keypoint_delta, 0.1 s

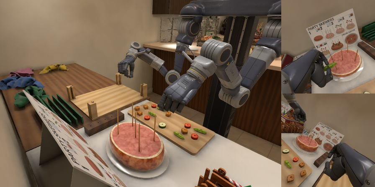R -64 305 840, 2 87 -49, -41 -44 -80, 5, tips 17 33 106, 18 62 108, 6 44 74, -10 40 66, -21 39 60. L 92 285 477, -21 95 23, 73 0 68, 3, tips 17 -33 107, 19 -59 108, 6 -44 67, -10 -42 59, -22 -40 54. Base. Camera 489, 0 43 90, 100 -1 0

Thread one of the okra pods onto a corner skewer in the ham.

R500500500498498496502502503t500500500i500500500m500500500r500500499l500500500 L484501498498499497504499503t499498499i501504498m500500501r500500500l500500500 B500500500
